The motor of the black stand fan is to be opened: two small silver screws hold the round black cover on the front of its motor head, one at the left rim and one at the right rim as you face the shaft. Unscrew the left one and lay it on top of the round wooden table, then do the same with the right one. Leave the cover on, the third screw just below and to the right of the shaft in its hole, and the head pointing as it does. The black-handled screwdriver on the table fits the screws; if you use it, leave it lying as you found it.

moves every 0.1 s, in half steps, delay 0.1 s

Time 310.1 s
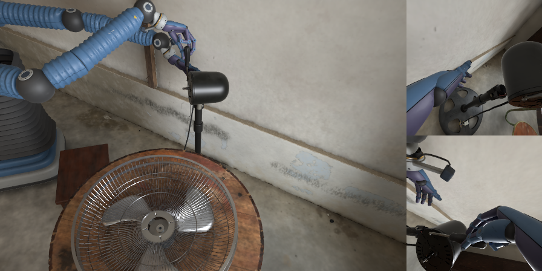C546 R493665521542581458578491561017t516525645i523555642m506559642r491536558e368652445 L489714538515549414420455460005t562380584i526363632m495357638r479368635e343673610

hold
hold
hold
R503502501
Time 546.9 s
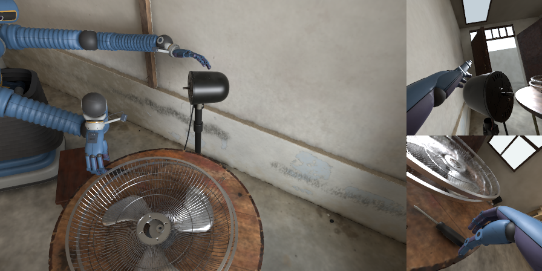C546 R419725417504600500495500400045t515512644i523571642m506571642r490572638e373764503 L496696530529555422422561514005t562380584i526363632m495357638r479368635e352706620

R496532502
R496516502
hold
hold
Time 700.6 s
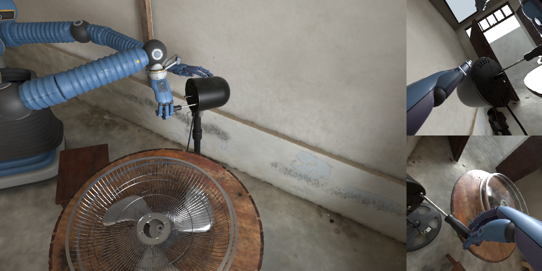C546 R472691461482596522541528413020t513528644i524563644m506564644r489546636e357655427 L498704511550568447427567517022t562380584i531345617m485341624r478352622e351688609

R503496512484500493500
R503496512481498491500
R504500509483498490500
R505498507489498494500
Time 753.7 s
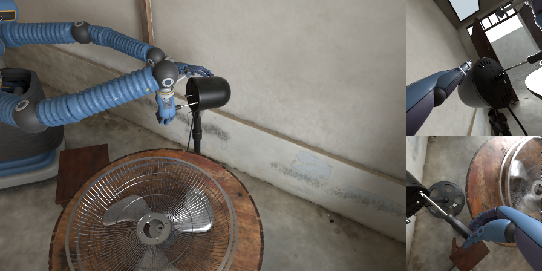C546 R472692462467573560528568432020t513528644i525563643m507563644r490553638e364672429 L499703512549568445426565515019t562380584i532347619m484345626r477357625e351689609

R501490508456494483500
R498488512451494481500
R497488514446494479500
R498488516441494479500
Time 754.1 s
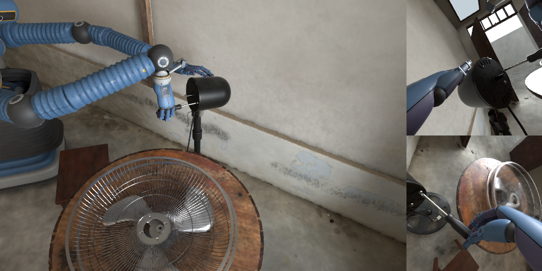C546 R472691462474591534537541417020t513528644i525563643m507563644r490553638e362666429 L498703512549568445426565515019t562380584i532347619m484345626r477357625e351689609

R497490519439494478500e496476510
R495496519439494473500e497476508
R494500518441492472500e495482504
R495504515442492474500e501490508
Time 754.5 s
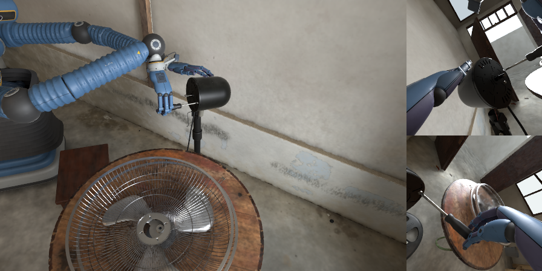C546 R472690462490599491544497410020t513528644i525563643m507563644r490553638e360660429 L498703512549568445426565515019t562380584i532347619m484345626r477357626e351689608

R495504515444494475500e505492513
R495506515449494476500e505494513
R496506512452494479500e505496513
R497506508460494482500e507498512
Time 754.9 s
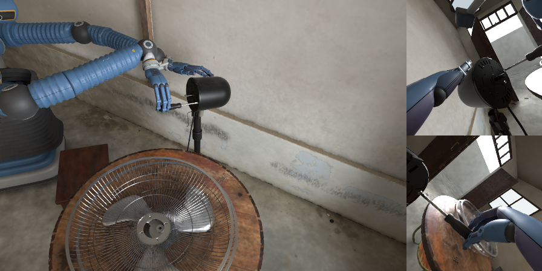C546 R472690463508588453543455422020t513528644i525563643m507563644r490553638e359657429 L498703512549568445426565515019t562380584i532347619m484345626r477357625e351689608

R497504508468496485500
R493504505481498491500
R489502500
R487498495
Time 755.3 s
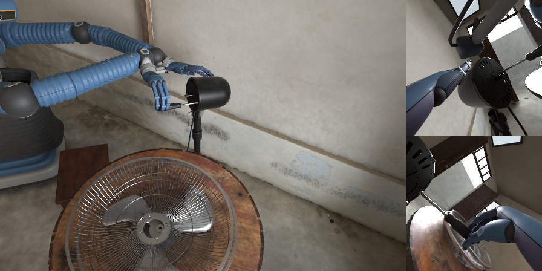C546 R471691463518574435539434436020t513528644i525563643m507563644r490553638e359656430 L499703512549568445426565515019t562380584i532347619m484345626r477357625e351689608

R489494494501500502500
R491494495514502507500
R498490494530504516500e500510494 L480528489
R504488488556506527500e501514493
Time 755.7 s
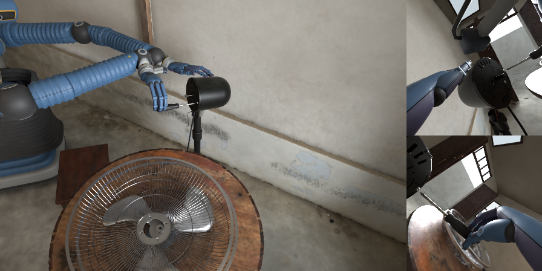C546 R469690462517576437540437434020t514528644i525563643m507563644r490553638e358657428 L499703512549568445426565515019t562380584i532347619m484345626r477357625e351689608

R507488484580510536500e505518496
R509492479596512543500e510528498
R512494476601510545500e517536504 L482528488
R511504478604510542500e519546505
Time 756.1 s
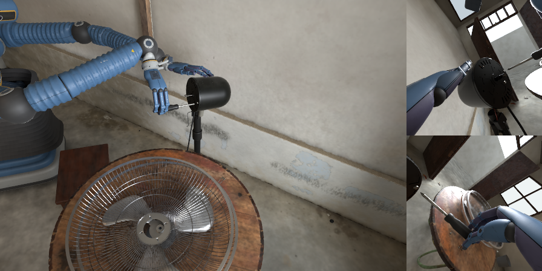C546 R469690461492599485544490411020t514528644i525563643m507563644r490553638e358660426 L498703512548568445425565515019t562380584i533347619m484345626r477357626e351689609

R508514482601510536500e524556505
R505520487590510530500e524560505
R505518496575510525500e524554512
R503510501551508518500
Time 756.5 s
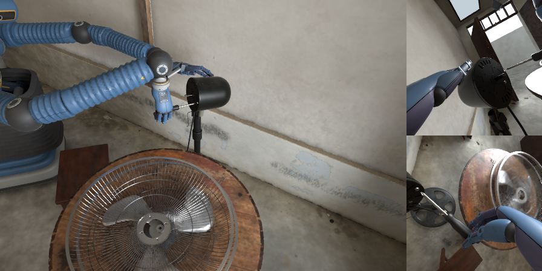C546 R470692461469578554530562428020t514528644i525563643m507563644r490553638e362670426 L498703512549568445426565515019t562380584i533347619m484345626r477357626e351689609

R503504501531504511500
hold
R499502503504500500500
hold
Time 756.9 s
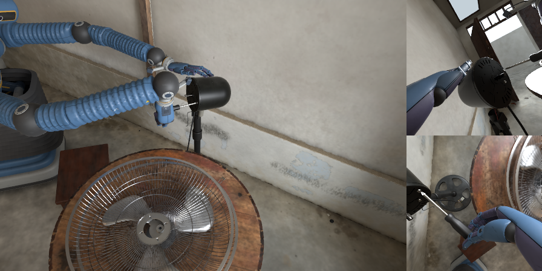C546 R470692462465558574521582447020t514528644i525563643m507563644r490553638e364675427 L499703512549568446426565515019t562380584i532347619m484346626r477357626e351689609

hold
R498498501
L479528487
hold
hold
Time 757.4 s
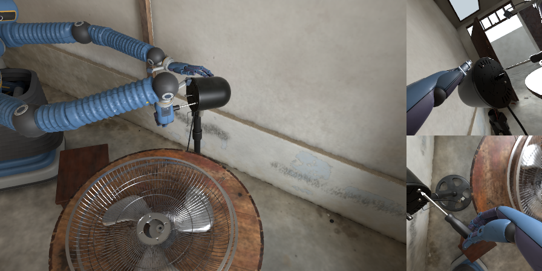C546 R470692462465557574522582447020t514528644i525563643m507563644r490553638e364675426 L498703512549568445426565515019t562380584i532347619m484345626r477357626e351689609

R502500504
R503500507
R505500507
R504500505
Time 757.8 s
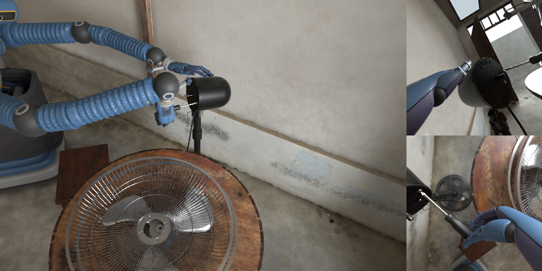C546 R471693462465557574522582447020t514528644i525563643m507563644r490553638e364675427 L498703512549568445425565515019t562380584i533347619m484345626r477357626e351689609

R504498505
R503496503498500501500
R502496506492500497500
R502492506485498495500
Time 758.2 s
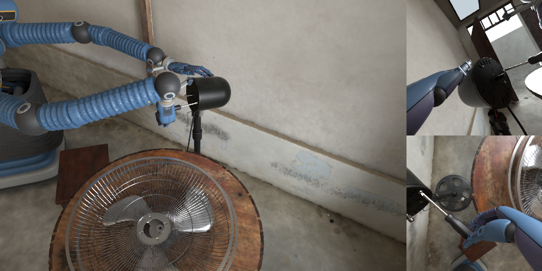C546 R471693462465558573521581446020t513528644i525563643m507563644r490553638e365675429 L498703512549568445425565515019t562380584i532347619m484345626r477357626e351689609

R503492503479496491500
R502490506475496491500
R502492506471496488500
R500488506467496488500
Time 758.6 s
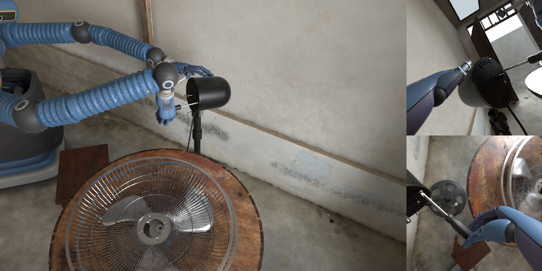C546 R472692462466570563527571435020t513528644i525563643m506563644r490553638e364672429 L498703512549568446426565515019t562380584i532347619m484346626r477357626e351689609

R501488508462496486500e497476508
R502486510456494483500e495472509
R499486513449494482500e496470510
R500488515444494480500
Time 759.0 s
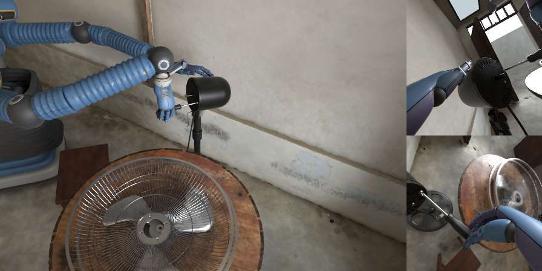C546 R472691462473588538535546419020t513528644i525563643m506563644r490553638e362667428 L498703512549568445426565515019t562380584i532347619m484346626r477357626e351689609

R499486518441494479500
R497490519441494477500
R496496517440492475500e496482506
R495500515441492472500e496480506 L481528486
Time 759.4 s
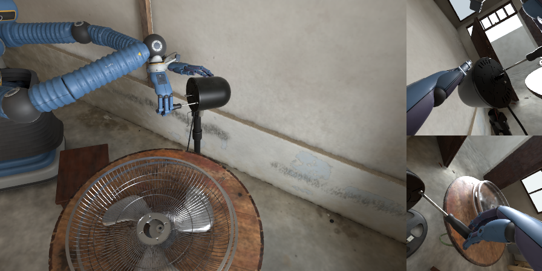C546 R472690463487599497543503410020t513528644i525563643m506563644r490553638e360661429 L498703512549568446426565515019t562380584i532347619m484346626r477357626e351689609

R495500515441492472500e499484509
R495504515444492473500e502490510
R496506512449492476500e505492513
R496504512452494479500
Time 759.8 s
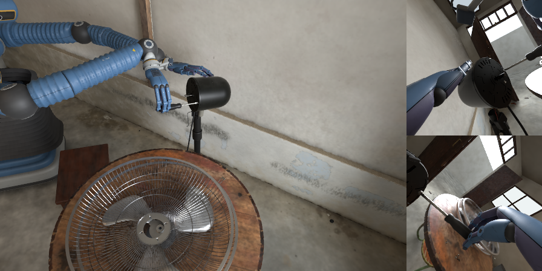C546 R472690463507590457544459420020t513528644i525563643m507563644r490553638e359657429 L498703512549568446426565515019t562380584i532347619m484346626r477357626e351689608

R498504512460496482500
R498504510468496485500e513512510
R494502502482496492500e511522500
R492500497492498497500
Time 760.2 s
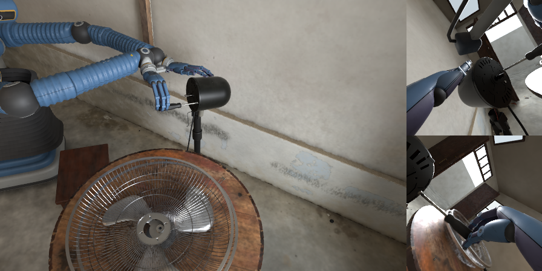C546 R471690463518574436539435435020t513528644i525563643m507563644r490553638e359656430 L499703512549568446426566515019t562380584i532347619m484346626r477358626e351689608

R489498494
R487492495503500501500
R490492496514502507500
R496492495529504514500e501506497
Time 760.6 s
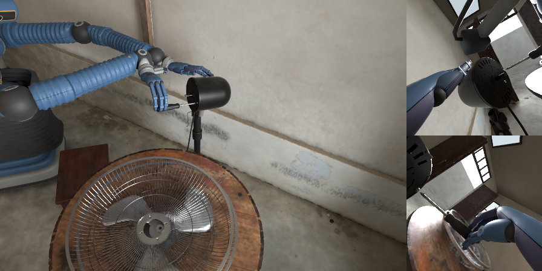C546 R469690462518575436540435435020t514528644i525563643m507563644r490553638e358658428 L499703512549568445426565515019t562380584i532347619m484346626r477357626e351689608

R503490492554508525500e502506499
R507488484580510536500e506514498
R509492479596510543500e512530497
R510498477603510544500e518542501
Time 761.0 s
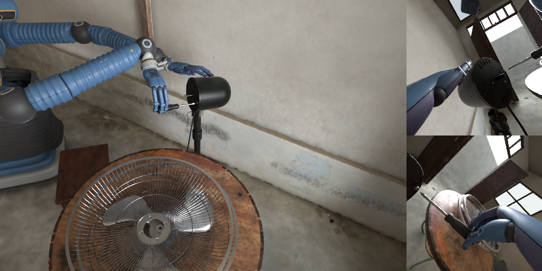C546 R469690461497597476544480413020t514528644i525563643m507563644r490553638e358659426 L498703512549568445426565515019t562380584i532347619m484346626r477357626e351689608

R509506479604510542500e522546506
R508512484602510538500e523554508
R506516489591510532500e526554511
R505518496575510525500e524550512
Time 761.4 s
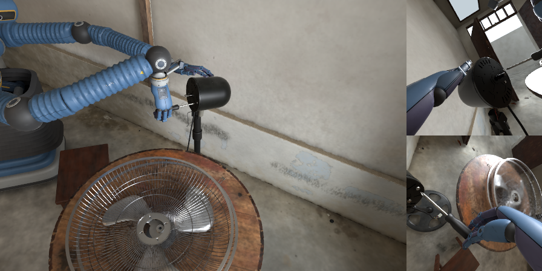C546 R470691461470582548532556424020t514528644i525563643m507563644r490553637e361668426 L499703512549568446426565515019t562380584i532347619m484346626r477358626e351689608

R503514501551508518500 L480528489
R503506501530504509500
R500500504514502503500
hold
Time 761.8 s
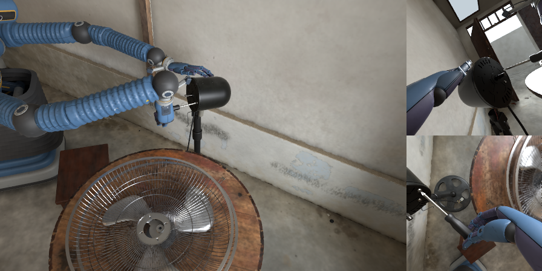C546 R470693462465558574522581446020t514528644i525563643m507563644r490553637e364675427 L499703512549568446426565515019t562380584i532347619m484346626r477357626e351689609

hold
R498498501 L479528487
hold
hold
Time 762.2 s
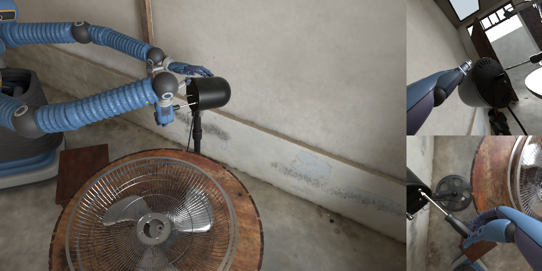C546 R470693462465557574522582447020t514528644i525563643m507563644r490553637e363676426 L498703512549568445426565515019t562380584i532347619m484346626r477357626e351689609

R501500502
R503502503
R504500505
R504498505
R504498505
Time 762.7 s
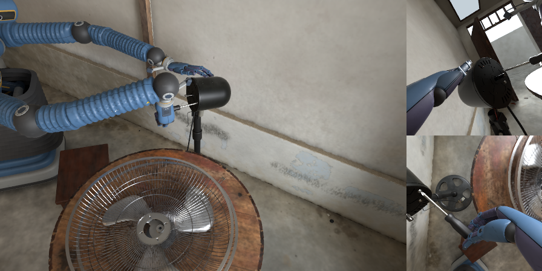C546 R471693462465557574521582447020t514528644i525563643m507563644r490553638e364676427 L498703512549568445425565515019t562380584i533347619m484346626r477357626e351689609

R505496507498500501500
R506496504493498499500
R503494503485496495500 L481528486
R502492504479496491500
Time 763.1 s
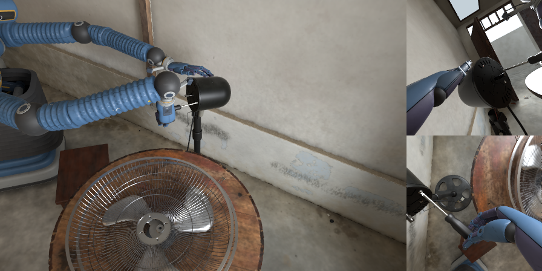C546 R471693463465559573521581445020t513528644i525563643m507563644r490553638e365675429 L498703512549568446426565515019t562380584i532347619m484346626r477357626e351689609

R502488506475496491500
R502490506469496489500
R501490508466496486500
R501488508462494486500e498474510 L479528487
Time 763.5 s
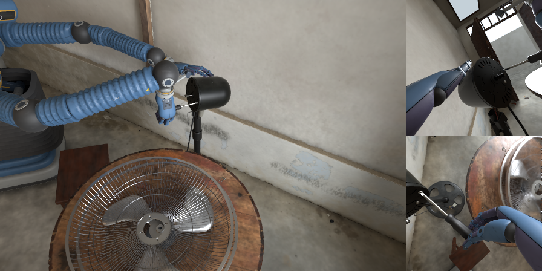C546 R472692462467573560528568432020t513528644i525563643m506563644r490553638e364671429 L499703512549568446426565515019t562380584i532347619m483346626r477358626e351689608

R502488510457494485500
R501486513451494481500 Lm496514507
R500486515446494479500
R497486519441494479500 L481528486
